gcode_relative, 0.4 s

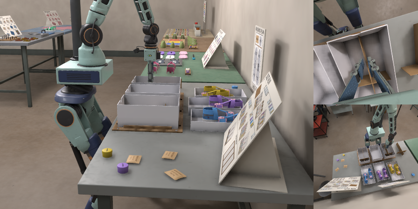R 305 145 81, 0 0 -100, 0 100 0, 16. Base. Camera 488 -1725 524, -8 95 -29, 100 8 0

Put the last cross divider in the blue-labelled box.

G91 G1 X14.9 Y45.3 Z55.8 A-0.1 B0.1 C0.0 S25.0
